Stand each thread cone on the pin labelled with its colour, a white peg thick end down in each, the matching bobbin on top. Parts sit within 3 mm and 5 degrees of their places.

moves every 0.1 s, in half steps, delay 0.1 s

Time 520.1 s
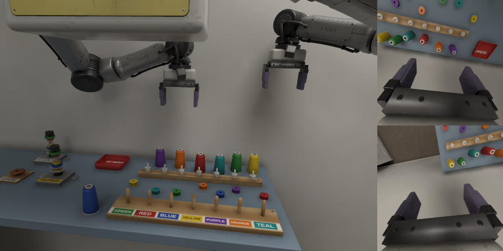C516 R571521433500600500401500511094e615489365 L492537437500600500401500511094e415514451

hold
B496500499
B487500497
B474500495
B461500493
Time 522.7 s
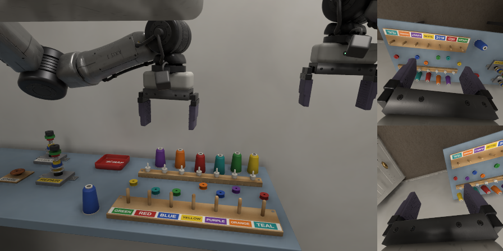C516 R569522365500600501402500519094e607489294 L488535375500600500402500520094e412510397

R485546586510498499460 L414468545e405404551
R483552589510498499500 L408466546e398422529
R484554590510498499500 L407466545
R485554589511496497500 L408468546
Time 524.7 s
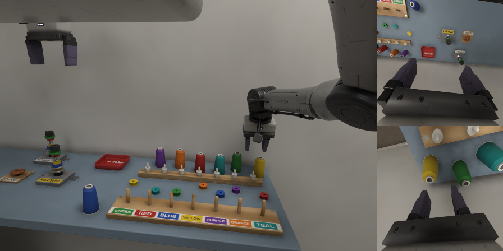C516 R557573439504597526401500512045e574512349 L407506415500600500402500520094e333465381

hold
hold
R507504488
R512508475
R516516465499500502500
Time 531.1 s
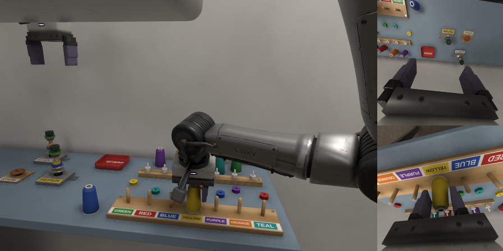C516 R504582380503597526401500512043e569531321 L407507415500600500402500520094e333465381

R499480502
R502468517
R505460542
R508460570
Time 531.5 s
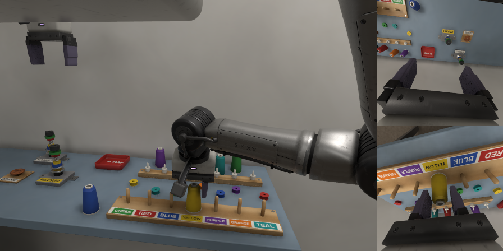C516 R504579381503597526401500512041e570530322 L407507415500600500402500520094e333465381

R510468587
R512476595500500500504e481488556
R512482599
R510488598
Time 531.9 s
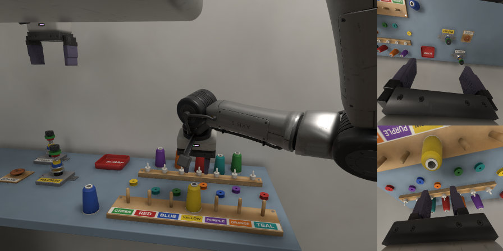C516 R506572398503597526401500512041e567527334 L407507415500600500402500520094e333465381

R512492599
R512496599e469482558
R512500599e463482555
R509506588e463482552
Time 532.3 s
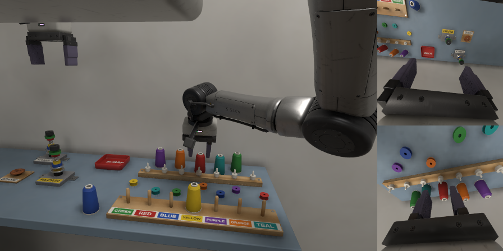C516 R509570420503597525401500512041e562523347 L407507415500600500402500520094e333465381

R508512574e465484544
R508518551
R504522525
R502518508
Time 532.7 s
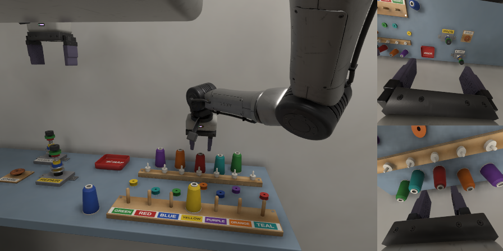C516 R511572436503597525401500512045e554519357 L407506415500600500402500520094e333465381

R500510500
hold
hold
hold
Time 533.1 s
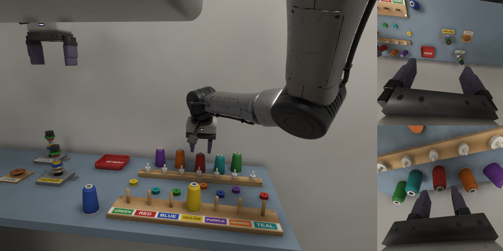C516 R511575437503597526401500512045e553519357 L407506415500600500402500520094e333465381

R500510500
R500522500
R498536499
R498542499
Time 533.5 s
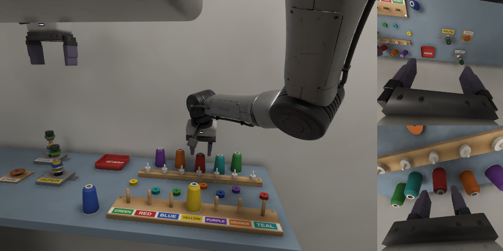C516 R511578437503597526401500512045e553520357 L407507415500600500402500520094e333465381

R500536500
R500524500500500500484
R500514500
R500510500
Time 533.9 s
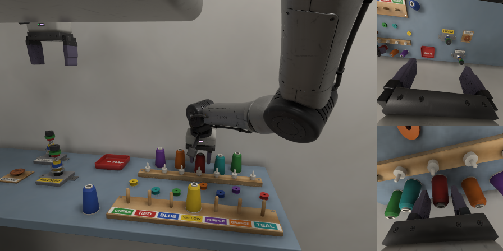C516 R511585437503597526401500512045e550521357 L407506415500600500402500520094e333465381

hold
hold
hold
hold
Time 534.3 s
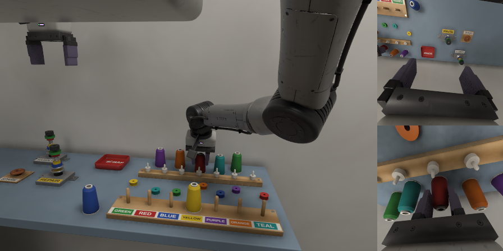C516 R511586437503597526401500512033e549521357 L407506415500600500402500520094e333465381

hold
R500500500500500500495
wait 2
R500484500
R498468499
R493450489
R483438474
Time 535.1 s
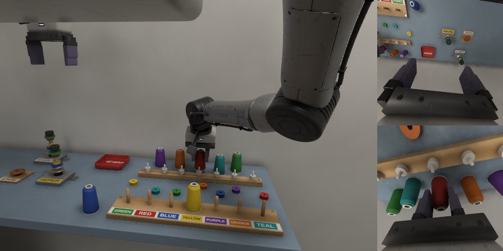C516 R510581437503597526401500512033e551521357 L407506415500600500402500520094e333465381

R468440451
R456452433
R448464421
R447472416
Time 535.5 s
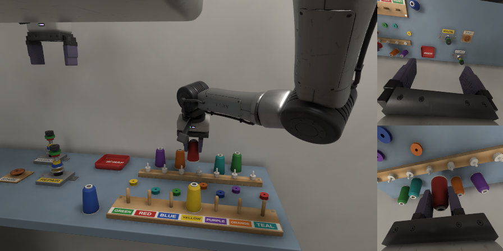C516 R503569425503597526401500512033e556520354 L407507415500600500402500520094e333465381

R445480415e494526471
R445486415e493518480
R444490414e499504495
R444494417e501492510
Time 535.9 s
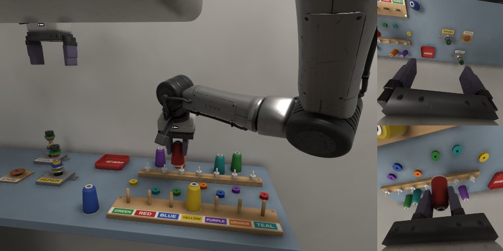C516 R491565407503597526401500512033e557524349 L407506415500600500402500520094e333465381

R444500417e499484522
R448504419e493482528
R455512430e485490521
R463518444e483494518
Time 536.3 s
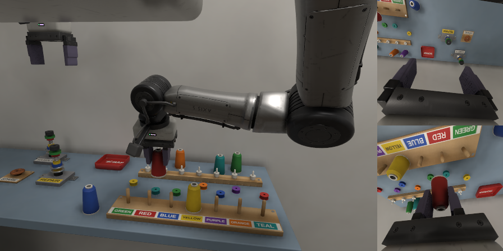C516 R479565389503596526401500512033e556522352 L407507415500600500402500520094e333465381

R478520466e487498511
R492520486
R499514497
R498508499
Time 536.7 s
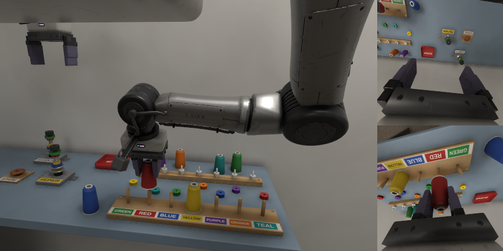C516 R475569383503597526401500512033e554522354 L407507415500600500402500520094e333465381

hold
hold
hold
R502504501
R503510502
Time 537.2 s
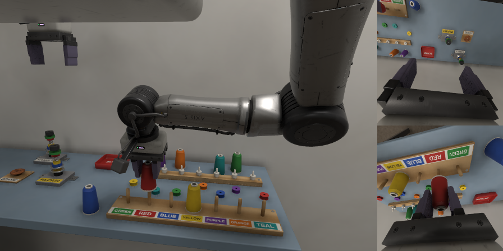C516 R475570383503597526401500512033e554522354 L407506415500600500402500520094e333465381

R502518501
R500522500
R500528500
R500532500
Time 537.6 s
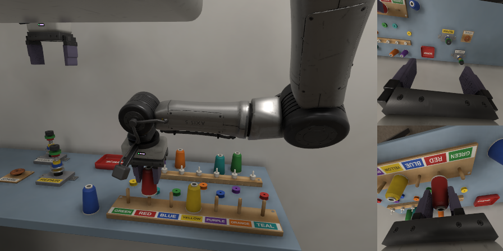C516 R476574383503597526401500512033e554523353 L407506415500600500402500520094e333465381

R500534500
R500532500
R500524500
R500514500
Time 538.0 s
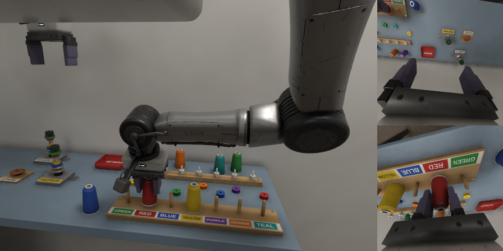C516 R476581383503597526401500512033e553524351 L407507415500600500402500520094e333465381

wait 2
R500500500
hold
R500500500501500498510
R500500500501500498508
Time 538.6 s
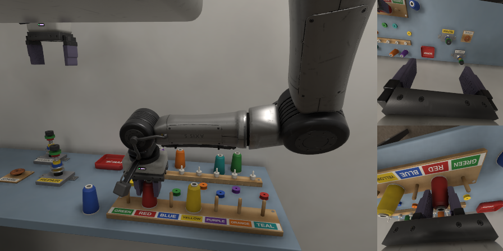C516 R476582383503597526401500512033e552525351 L407506415500600500402500520094e333465381

hold
hold
hold
hold
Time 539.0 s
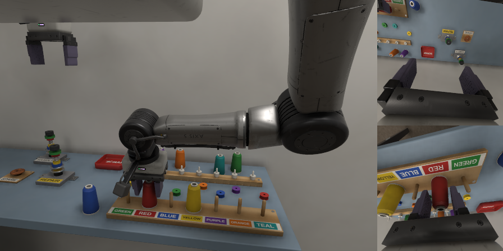C516 R476582383503596526401500512041e552525351 L407507415500600500402500520094e333465381

R500498500
R500484500
R501468503
R501456519
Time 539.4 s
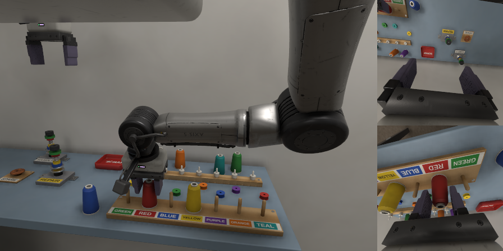C516 R476580383503596526401500512041e552524352 L407507415500600500402500520094e333465381

R499454541
R497458572e490476533
R498468598500500500504e481474540
R498480610e475470543
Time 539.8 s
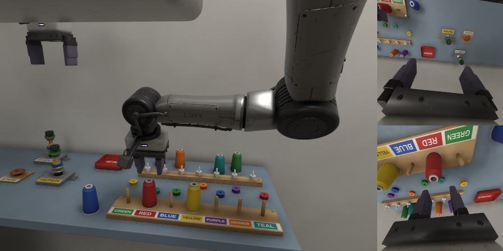C516 R476571395503596526401500512041e552520357 L407506415500600500402500520094e333465381

R497486612e469470545
R497492612e463470543
R499498613e455472541
R498502615e447472539
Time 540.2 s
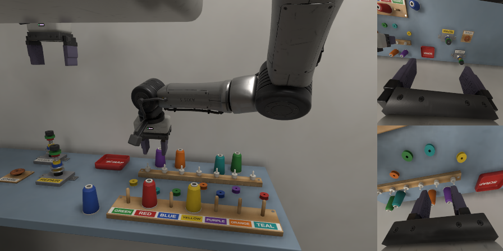C516 R475568419504597526401500512045e545514367 L407507415500600500402500520094e333465381

R499506613e439472537
R500514599e435476532
R500520583
R498524555
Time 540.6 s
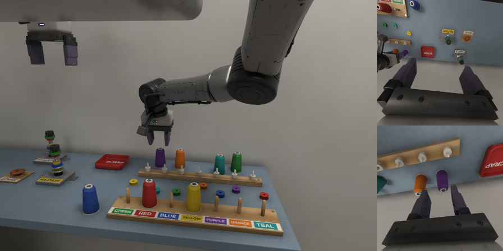C516 R475570442503597526401500512045e533508375 L407506415500600500402500520094e333464381

R499526525
R501518505
hold
hold
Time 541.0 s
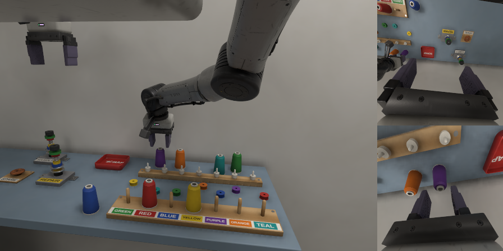C516 R475574448503597526401500512045e525506376 L407507415500600500402500520094e333465381

R498512499
R497524498
R497536498
R500542500
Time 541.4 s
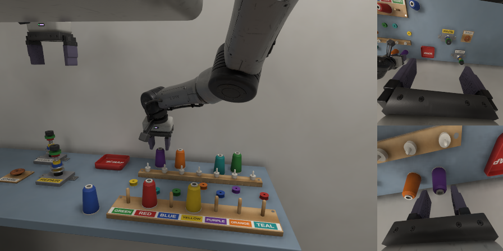C516 R475578447503596526401500512045e523507376 L407507415500600500402500520094e333465381

R500538500
R500526500500500500484
R500516500
R500508500
